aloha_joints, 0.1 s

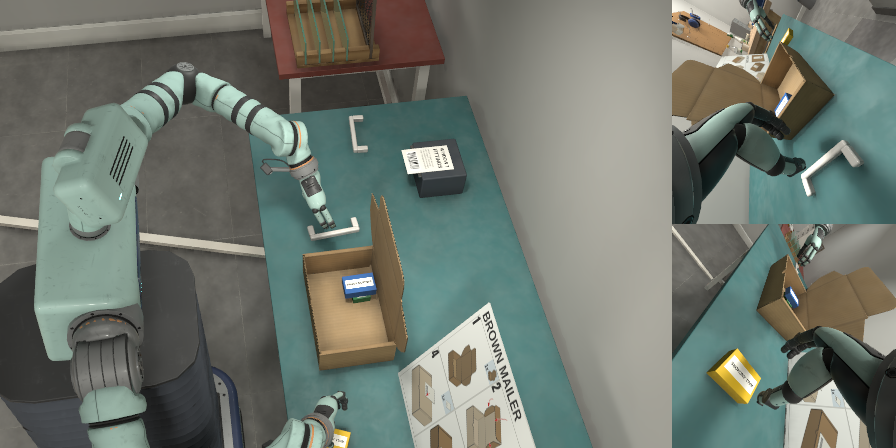R joints 8 62 -6 121 94 -65 -25, 426 -286 84, 30 -3 -95, 39 92 9, 63, tips 13 2 104, 18 77 105, 3 77 105. L joints 40 66 -40 113 95 -55 -25, 482 199 94, 31 0 -95, -21 98 -7, 39, tips 13 -13 105, 18 -64 105, 4 -66 105. Torso joints 242. Base. Camera 292 -852 1563, 12 57 -81, 99 -17 3
[0.703, 1.160, -0.690, 1.965, 1.667, -0.967, -0.439, 0.49, 0.013, -0.013, 0.105, 0.018, -0.064, 0.105, 0.004, -0.066, 0.105, 0.135, 1.087, -0.104, 2.108, 1.638, -1.141, -0.432, 0.78, 0.013, 0.002, 0.104, 0.018, 0.077, 0.105, 0.003, 0.077, 0.105, 0.242, 0.000, 0.000, 0.000]

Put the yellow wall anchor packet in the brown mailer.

[0.757, 1.098, -0.725, 1.820, 1.765, -1.036, -0.646, 0.38, 0.012, -0.018, 0.105, 0.018, -0.060, 0.105, 0.004, -0.061, 0.105, 0.102, 1.077, -0.093, 2.116, 1.632, -1.150, -0.451, 0.78, 0.013, 0.002, 0.104, 0.018, 0.077, 0.106, 0.003, 0.077, 0.105, 0.243, 0.000, 0.000, 0.000]
